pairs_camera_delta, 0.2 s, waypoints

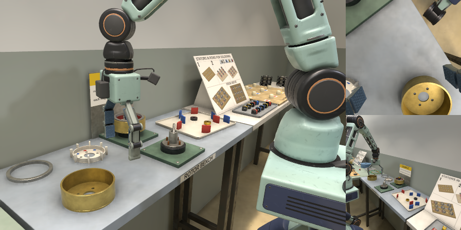R -127 77 641, -4 95 30, 56 27 -78, 134. Base. Camera 358, 4 -96 -29

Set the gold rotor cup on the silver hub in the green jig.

position x=-35 y=+22 z=-42 rotation rx=-0.3 ry=-0.2 rz=+0.4 | base forward=+0 left=+0 turn_left=+0.0
